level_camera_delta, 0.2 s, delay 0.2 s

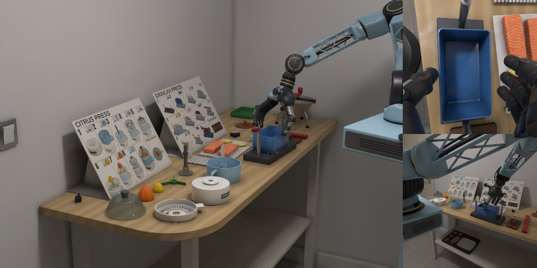R 294 690 2448, -35 90 -24, -79 -15 59, 104, tips 0 -65 176, 30 63 178, 0 63 178, -30 63 178. Base. Camera 813, 0 28 96, 100 0 0

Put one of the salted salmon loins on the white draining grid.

R489480498500499499501t500500500i500500500m500500500r500500500
